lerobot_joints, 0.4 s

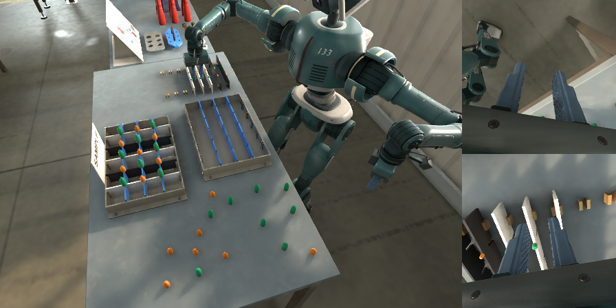R joints 103 95 -108 116 -93 86 -48, 328 -453 100, 0 0 -100, 93 -38 0, 24. L joints 128 106 -112 126 -89 108 -53, 275 445 175, 1 0 -100, 96 27 0, 32. Torso joints 412. Base. Camera 931 558 898, -40 -50 -76, -78 62 0
{"right_j1.pos": 102.9, "right_j2.pos": 95.4, "right_j3.pos": -107.6, "right_j4.pos": 115.5, "right_j5.pos": -92.9, "right_j6.pos": 86.3, "right_j7.pos": -47.5, "right_grip.pos": 22, "left_j1.pos": 128.1, "left_j2.pos": 106.1, "left_j3.pos": -111.7, "left_j4.pos": 125.6, "left_j5.pos": -89.2, "left_j6.pos": 107.7, "left_j7.pos": -52.6, "left_grip.pos": 29, "t1.pos": 412.2, "forward.pos": 0.0, "left.pos": 0.0, "turn_left.pos": 0.0}

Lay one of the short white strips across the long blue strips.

{"right_j1.pos": 108.3, "right_j2.pos": 99.0, "right_j3.pos": -113.6, "right_j4.pos": 102.6, "right_j5.pos": -94.1, "right_j6.pos": 85.5, "right_j7.pos": -63.6, "right_grip.pos": 22, "left_j1.pos": 128.0, "left_j2.pos": 106.1, "left_j3.pos": -111.7, "left_j4.pos": 125.6, "left_j5.pos": -89.3, "left_j6.pos": 107.6, "left_j7.pos": -52.6, "left_grip.pos": 29, "t1.pos": 412.4, "forward.pos": 0.0, "left.pos": 0.0, "turn_left.pos": 0.0}
